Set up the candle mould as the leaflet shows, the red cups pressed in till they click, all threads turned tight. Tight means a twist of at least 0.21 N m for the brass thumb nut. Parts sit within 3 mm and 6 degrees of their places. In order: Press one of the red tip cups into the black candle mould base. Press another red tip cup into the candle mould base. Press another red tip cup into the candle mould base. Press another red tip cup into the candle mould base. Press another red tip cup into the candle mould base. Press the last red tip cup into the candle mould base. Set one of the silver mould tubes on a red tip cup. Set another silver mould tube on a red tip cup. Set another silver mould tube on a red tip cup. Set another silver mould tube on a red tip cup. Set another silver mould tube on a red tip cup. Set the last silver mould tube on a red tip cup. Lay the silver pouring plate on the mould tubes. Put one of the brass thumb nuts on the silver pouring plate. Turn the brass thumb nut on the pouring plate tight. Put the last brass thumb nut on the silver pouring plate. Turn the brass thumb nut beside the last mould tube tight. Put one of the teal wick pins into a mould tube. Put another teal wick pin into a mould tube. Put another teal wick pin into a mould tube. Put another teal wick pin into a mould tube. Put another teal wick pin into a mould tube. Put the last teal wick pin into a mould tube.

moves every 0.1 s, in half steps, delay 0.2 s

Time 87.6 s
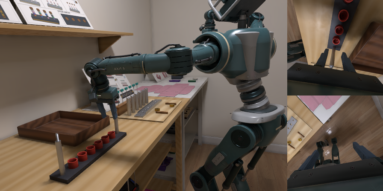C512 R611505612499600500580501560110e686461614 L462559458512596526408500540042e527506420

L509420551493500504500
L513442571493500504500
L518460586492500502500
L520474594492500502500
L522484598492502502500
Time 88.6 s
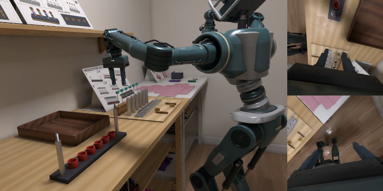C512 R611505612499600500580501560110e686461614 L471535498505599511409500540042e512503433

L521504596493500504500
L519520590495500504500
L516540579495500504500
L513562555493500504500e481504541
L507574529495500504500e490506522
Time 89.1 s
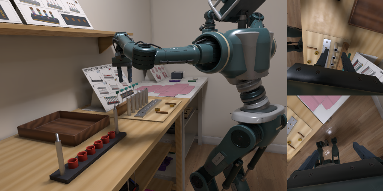C512 R611505612499600500580501560110e686461614 L476538524502600504408500540042e500503452

L504568513496502501500e496510507
L502554506e499508502
L501534502
L500520500
L500510500
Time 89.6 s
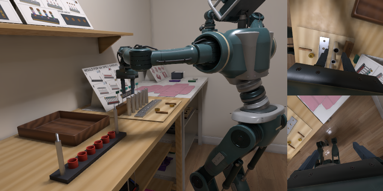C512 R610505612499600500580501560110e686461614 L478555531501600500409501541042e497505459

hold
hold
L498502499
L496518501501498502500
L495536504501498502489
L497540503
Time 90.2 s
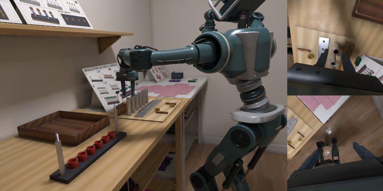C512 R611505612499600500580501560110e686461614 L477557531500600500409500541042e497505458

L498534501
L500520500
hold
L501500502
L500500500500500500479
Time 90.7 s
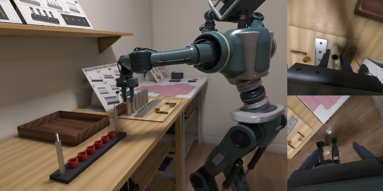C512 R611505612499600500580501560110e686461614 L477566531500600500408500540031e497507459

hold
L500500500
hold
hold
hold
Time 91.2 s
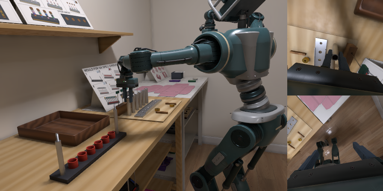C512 R611505612499600500580501560110e686461614 L477566531500600500408500540021e497507459

L500466500
L499434496
L489428472
L478442442
L469466418
L463484407
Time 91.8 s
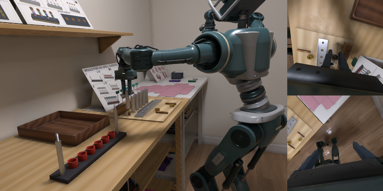C512 R611505612499600500580501560110e686461614 L475553527500600500408500540021e498505457

L463492400
L463494400
L461494401
L461494399
L463494398e531500459
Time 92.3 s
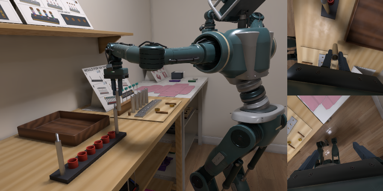C512 R611505612499600500580501560110e686461614 L465549501500600501408500540021e507503440

L463492398e527504467
L465492400e525502473
L472494402e525500473
L504496411
L533502423
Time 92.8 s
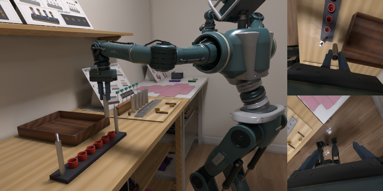C512 R610505612499600500580501560110e686461614 L455547472500600501408499540021e516502430

L539518448
L529534472
L514534490
L503524497
L500512500
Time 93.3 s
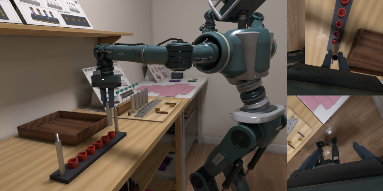C512 R611505612499600500580501560110e686461614 L462552457499600500408499540021e528502420

hold
hold
hold
L500516500
L500530500
L500526500
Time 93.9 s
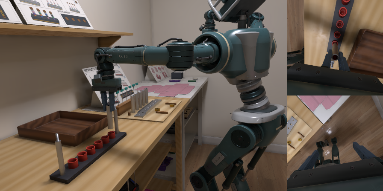C512 R611505612499600500580501560110e686461614 L462555457499600500408499540021e528502420

L500516500
L500510500
L500510500
L500512500
L500512500
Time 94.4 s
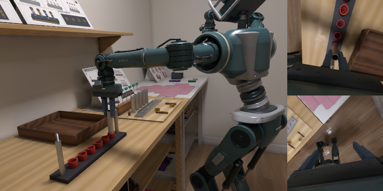C512 R611505612499600500580501560110e686461614 L462560457499600500408499540021e528502420

hold
hold
hold
L500500500499500498510
L500500500499500498507
L500500500500500500500
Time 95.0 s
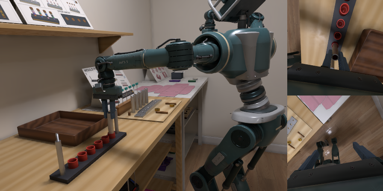C512 R611505612499600500580501560110e686461614 L462562457499600500408499540021e528502420

hold
hold
hold
hold
hold
L501482502500500500510
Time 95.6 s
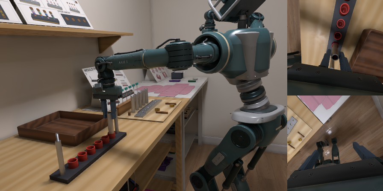C512 R611505612499600500580501560110e686461614 L462562457500600500408500540028e528502420

L502450506e498506501
L507436529500500500506
L514442567
L520460592
L523478602
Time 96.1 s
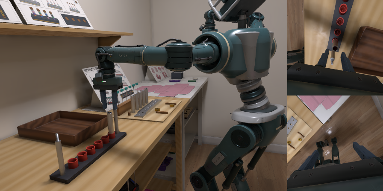C512 R611504612499600500580501560110e686461614 L463552462500600500408500540038e527502420

L525492603
L526502605
L525508608500500500503
L525508608
L526506605
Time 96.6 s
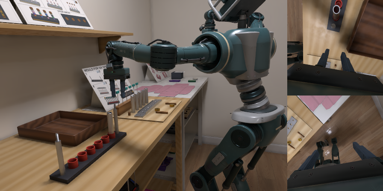C512 R611505612499600500580501560110e686461614 L470548490500600500408500540038e516502429

L526506605
L525508608
L524508606
L523506602e464502580
L524506599e469500583
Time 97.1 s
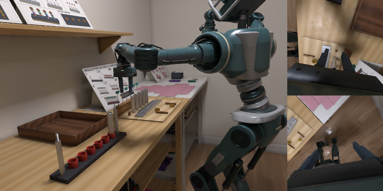C512 R611505612499600500580501560110e686461614 L477550520500600499408500540041e502504448

L522512585e476500572
L514524560e487506552
L509526535
L504524513
L501516502
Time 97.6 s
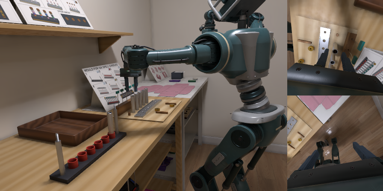C512 R611505612499600500580501560110e686462614 L482554543500600499408500540041e495505468

L499508498
hold
hold
hold
L500518500502502499500
L498536501502502499490
